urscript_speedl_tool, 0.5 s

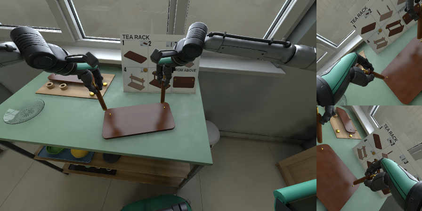R 31 316 411, 0 100 0, -49 0 87, 11, tips 16 33 124, 24 58 125, 6 60 125, -10 43 56, -22 42 51. L -226 313 359, 0 100 1, -10 1 -100, 10, tips 15 -33 124, 24 -55 125, 6 -60 125, -10 -43 56, -22 -42 51. Base. Head -11 41. Camera 493, 2 75 66, 100 -2 0

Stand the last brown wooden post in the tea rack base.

speedl(in_tool([-0.004, -0.007, 0.001, 0.00, 0.00, -1.45]), a=5) # right
rq_move(255) # right
set_thumb([0.000, 0.000, 0.000]) # right
set_index([0.000, 0.000, 0.000]) # right
set_middle([0.000, 0.000, 0.000]) # right
set_ring([0.000, 0.000, 0.000]) # right
set_little([0.000, 0.000, 0.000]) # right
speedl(in_tool([0.002, 0.000, 0.005, 0.00, 0.01, -1.45]), a=5) # left
rq_move(255) # left
set_thumb([0.000, 0.000, 0.000]) # left
set_index([0.000, 0.000, 0.000]) # left
set_middle([0.000, 0.000, 0.000]) # left
set_ring([0.000, 0.000, 0.000]) # left
set_little([0.000, 0.000, 0.000]) # left
set_base([0.000, 0.000, 0.000])
set_head([0.00, 0.00])
